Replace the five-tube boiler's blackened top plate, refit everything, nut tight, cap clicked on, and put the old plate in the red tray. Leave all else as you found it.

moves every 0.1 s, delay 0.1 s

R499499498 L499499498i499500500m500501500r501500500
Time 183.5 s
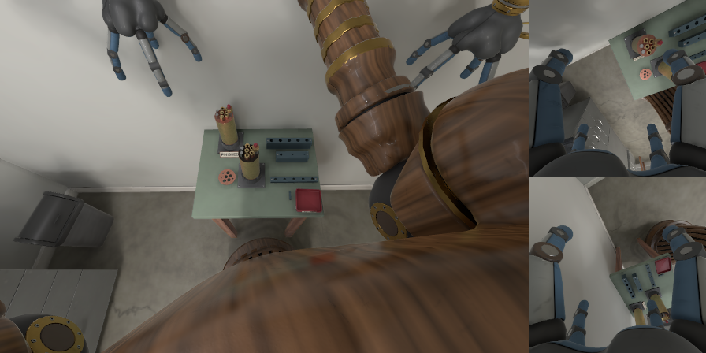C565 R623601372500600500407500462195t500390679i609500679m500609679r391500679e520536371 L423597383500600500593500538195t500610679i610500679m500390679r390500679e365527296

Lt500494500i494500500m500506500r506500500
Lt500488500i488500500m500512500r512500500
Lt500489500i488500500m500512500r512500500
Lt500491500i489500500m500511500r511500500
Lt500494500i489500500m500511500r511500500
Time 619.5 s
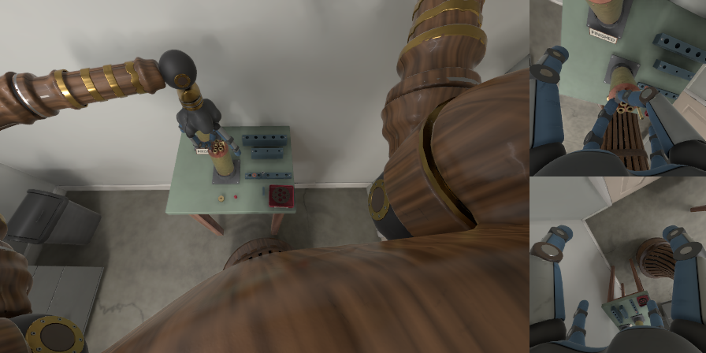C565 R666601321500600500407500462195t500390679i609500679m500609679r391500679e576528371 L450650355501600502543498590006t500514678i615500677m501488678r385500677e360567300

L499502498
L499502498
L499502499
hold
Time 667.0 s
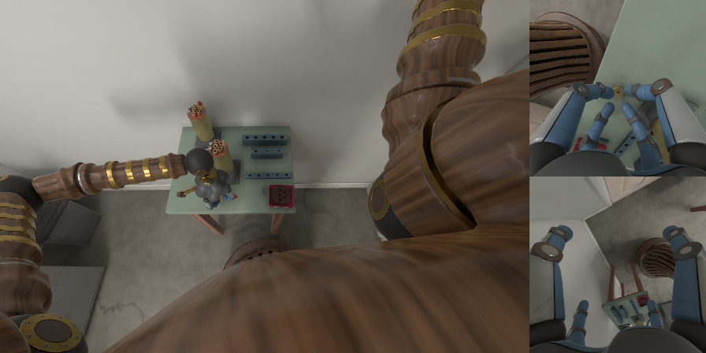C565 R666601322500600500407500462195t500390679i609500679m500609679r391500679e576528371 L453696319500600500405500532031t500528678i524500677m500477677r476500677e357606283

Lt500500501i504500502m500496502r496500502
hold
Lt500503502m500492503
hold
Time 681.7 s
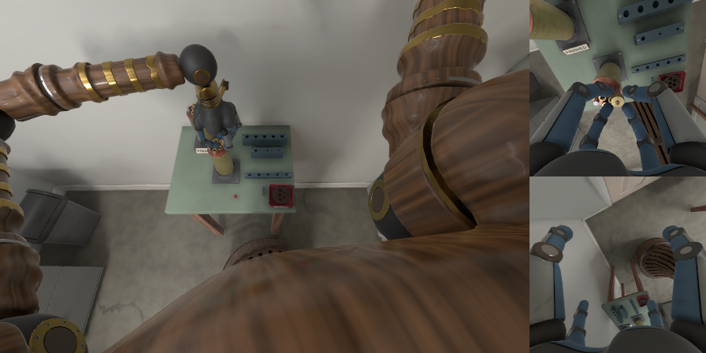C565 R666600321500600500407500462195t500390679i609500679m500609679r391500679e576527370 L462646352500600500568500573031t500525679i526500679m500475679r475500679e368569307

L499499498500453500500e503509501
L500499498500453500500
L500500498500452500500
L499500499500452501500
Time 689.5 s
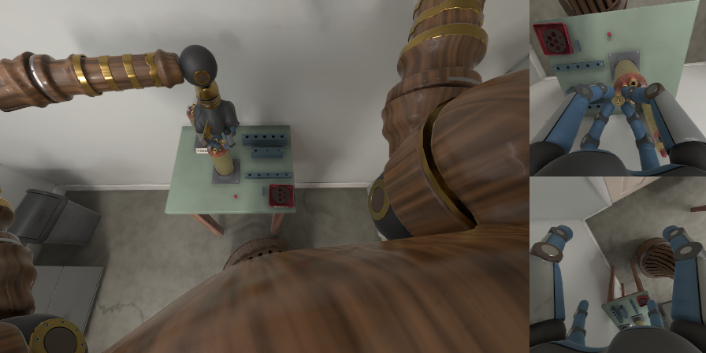C565 R666600321500600500407500462195t500390679i609500679m500609679r391500679e576527371 L463646352500600500425500434027t500523678i523501679m500477678r477500679e369561308

L499500498500495500500t500502500i503500500
L499499498500485500500r498500500
L499499498500474500500t500501500m500499500
L499499499500464500500i501499500m500499500
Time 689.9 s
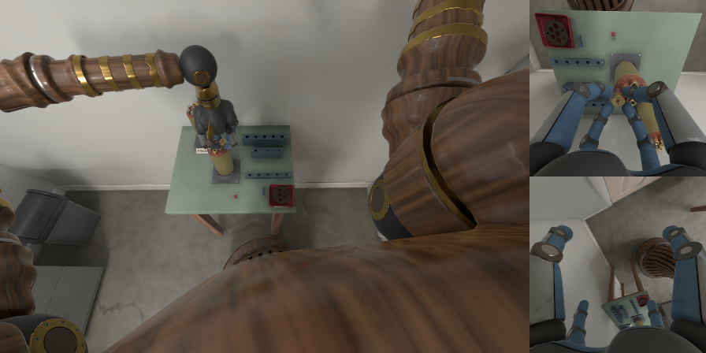C565 R666600321500600500407500462195t500390679i609500679m500609679r391500679e576528370 L462646352500600500441500420030t500525679i525501679m500476679r475500679e368561308

L499499499500457500500
L499500498500453500500
L500500498500452500500e501506501
L500499498500453500500
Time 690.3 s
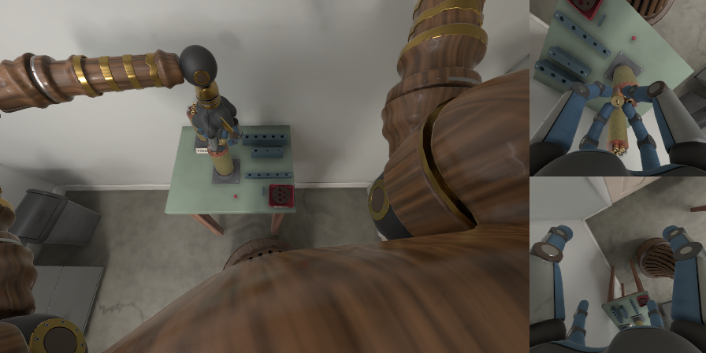C565 R666599321500600500407500462195t500390679i609500679m500609679r391500679e576527370 L462645352500600500514500401031t500526679i526500679m500475679r475500679e368562308

L499499499500453500500
L499499499500453500500e500506500
L499500498500453500500
L500499498500452500500
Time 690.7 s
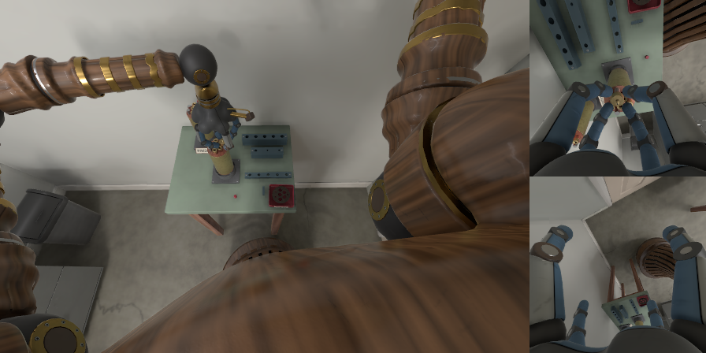C565 R666600321500600500407500462195t500390679i609500679m500609679r391500679e576528370 L462646352500600500570500428031t500526679i526500679m500475679r475500679e368564308

L500499498500452500500
L500499499501453500500e500506500
L499499499501453500500
L499499498500453500500
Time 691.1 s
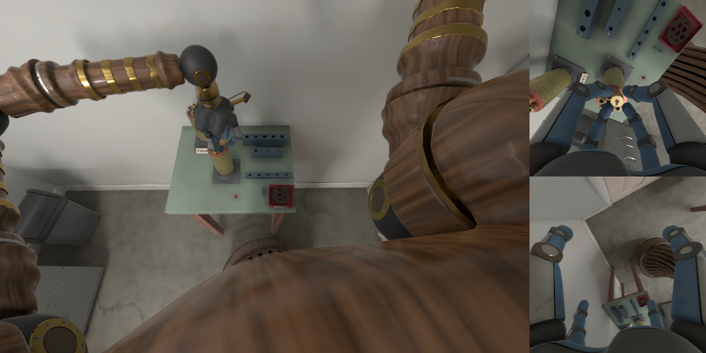C565 R666600321500600500407500462195t500390679i609500679m500609679r391500679e576527370 L462646352500600500600500502031t500526679i526500679m500475679r475500679e368566307

L499500498500453500500
L500500498500453500500
L500499498500453500500e502508501
L499499499500452500500
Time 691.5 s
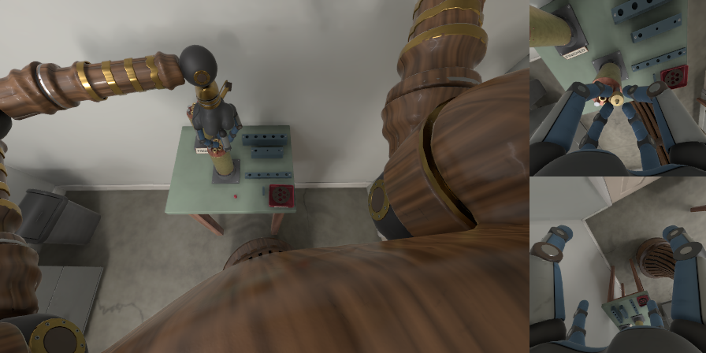C565 R666600321500600500407500462195t500390679i609500679m500609679r391500679e576527371 L463646352500600500574500567031t500526679i526500679m500475679r475500679e368567307

L499500499500452500500
L499499499500453500500
L499499498500453500500e503508501
L500499498500453500500
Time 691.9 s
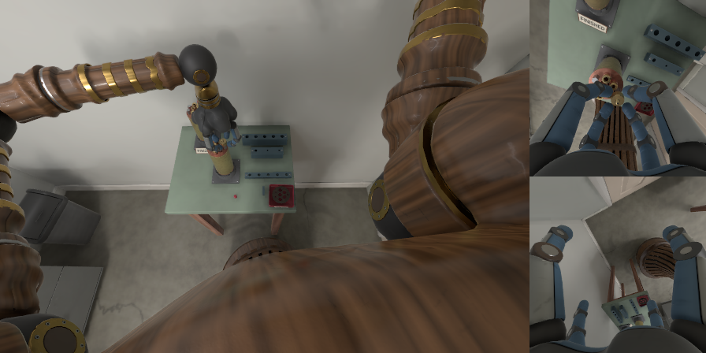C565 R666600321500600500407500462195t500390679i609500679m500609679r391500679e576528370 L462646352500600500511500599031t500526679i526500679m500475679r475500679e368570307

L500500498500453500500
L499500498500453501500
L499499498500453501500
L500499499500453500500e501509500
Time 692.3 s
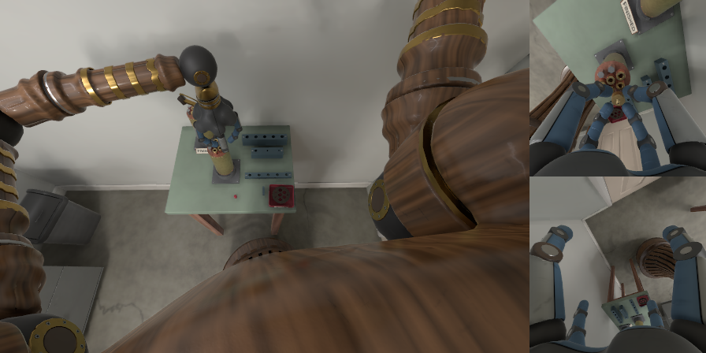C565 R666600321500600500407500462195t500390679i609500679m500609679r391500679e576528371 L462646352500600500451500587031t500526679i526500679m500475679r475500679e368572307

L500499499500452500500
L499499498500452500500
L499499498500453500500
L499500498500456500500e502509500
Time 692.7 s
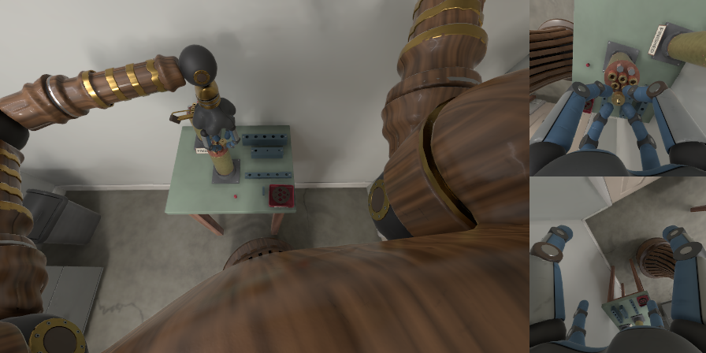C565 R666600321500600500407500462195t500390679i609500679m500609679r391500679e576527371 L462646352500600500403500525031t500526679i526500679m500475679r475500679e368576306

L500500499500463500500
L500500499500474500500
L499499499500488500500
L499499498500497500500
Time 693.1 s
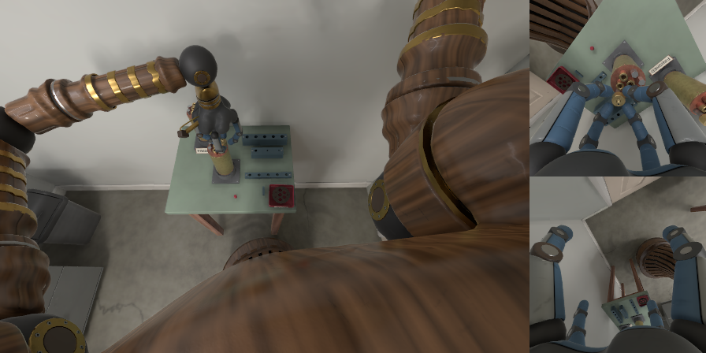C565 R666600321500600500407500462195t500390679i609500679m500609679r391500679e576528370 L462646352500600500400500493031t500526679i526500679m500475679r475500679e368578306

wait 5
L499500499
hold
hold
hold
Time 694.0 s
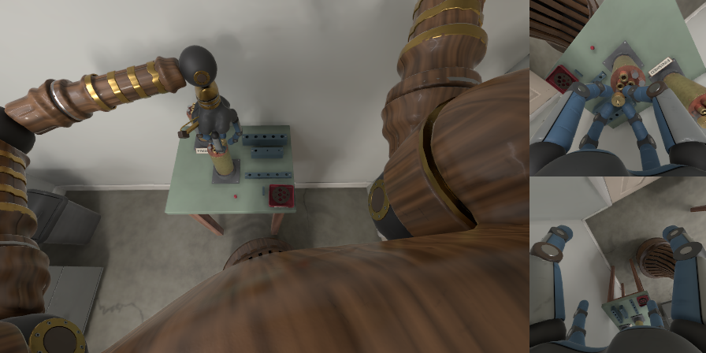C565 R666600321500600500407500462195t500390679i609500679m500609679r391500679e576528370 L462646352500600500400500493031t500526679i526500679m500475679r475500679e368578306

L500499499500501500500t500495500i495500500m500504500r505500500
L500499499500502500500
L499500498500502500500t500495500i495500500m500504500r505500500
L499500498500502500500t500495500i495500500m500505500r505500500
L500499498500502500500t500501500i495500500m500505500r501500500
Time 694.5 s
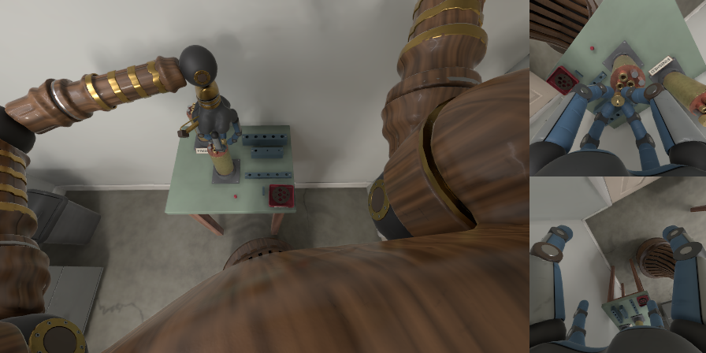C565 R666600321500600500407500462195t500390679i609500679m500609679r391500679e576527370 L462646352500600500400500495023t500521679i522500679m500478679r478500679e368578306

L500499498500503500500t500499499i499500499m500501499r502500499
Lt500495497i495500497m500505497r507500496
L499500499501504500500t500491496i491500495m500509495r512499494
L499500499501514500500t500490496i488500494m500512494r514499493
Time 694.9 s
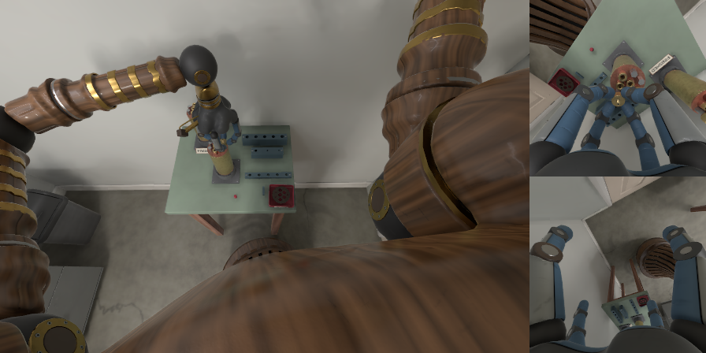C565 R666600321500600500407500462195t500390679i609500679m500609679r391500679e576527370 L462646352500600500400500501021t500520679i520500679m500479679r479500679e368578306

L499499498500526500500
L500499498500537500500t500492496r512501494
L500499498500544500500
L500499498500547500500e500496501
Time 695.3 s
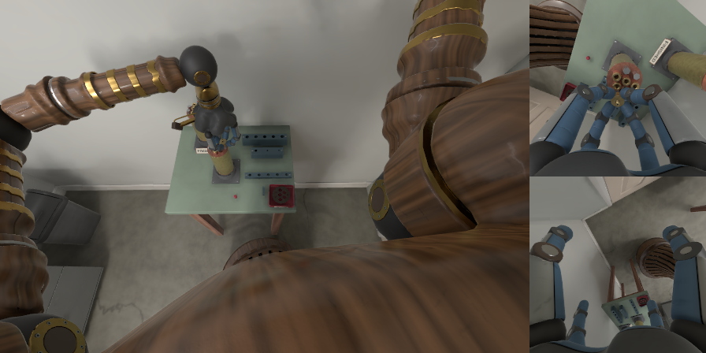C565 R666600321500600500407500462195t500390679i609500679m500609679r391500679e576527370 L462646352500600500409500542020t500520679i520500679m500480679r480500679e368575307

L500499498500547500500
L499499498500547499500
L499499498500548499500
L500499498500548500500
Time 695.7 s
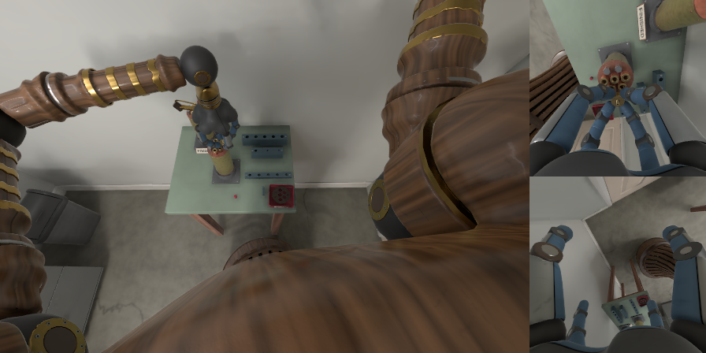C565 R666600321500600500407500462195t500390679i609500679m500609679r391500679e576527370 L462646352500600500460500591020t500520679i520500679m500480679r480500679e368572307

L500499498500547500500
L499499498500547500500
L499499498501547500500e500499500
L500499498500547499500
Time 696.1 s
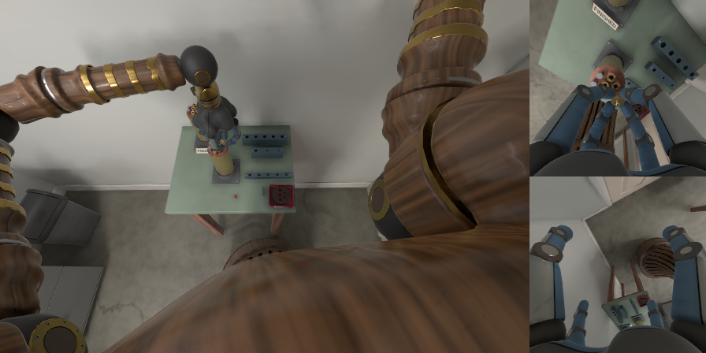C565 R666600321500600500407500462195t500390679i609500679m500609679r391500679e576527370 L462646352499600500530500595020t500520679i520500679m500480679r480500679e368569307

L500499498500548499500
L499499499500548500500
L499499499500547500500
L500499498500547500500
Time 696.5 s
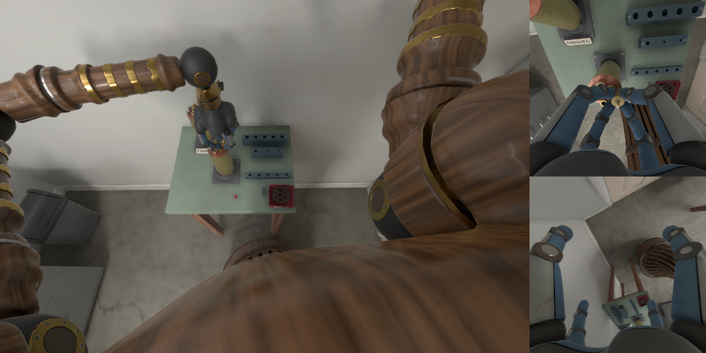C565 R666600321500600500407500462195t500390679i609500679m500609679r391500679e576528371 L462647352500600500590500544020t500520679i520500679m501480679r480500679e368567308

L499499498500547500500
L499499499500547499500e500500500
L499499499500548499500
L499499498500548500500
